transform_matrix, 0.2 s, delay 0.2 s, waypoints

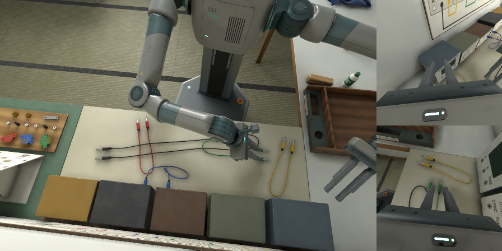R 527 262 58, -12 63 -76, 98 18 0, 28. L 642 471 223, 74 -35 -57, -43 -90 0, 28. Camera 865 76 925, -39 -11 -91, -30 95 1
right matrix: -0.142 0.983 -0.115 0.527 0.751 0.183 0.634 0.262 0.645 0.004 -0.765 0.058; gripper: 0.028
left matrix: 0.519 -0.431 0.739 0.642 -0.246 -0.903 -0.354 0.471 0.819 0.002 -0.574 0.223; gripper: 0.028

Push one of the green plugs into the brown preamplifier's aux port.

right matrix: -0.131 0.985 -0.109 0.528 0.754 0.170 0.635 0.274 0.644 0.001 -0.765 0.042
left matrix: 0.519 -0.433 0.737 0.643 -0.246 -0.901 -0.356 0.471 0.818 0.004 -0.575 0.223; gripper: 0.027
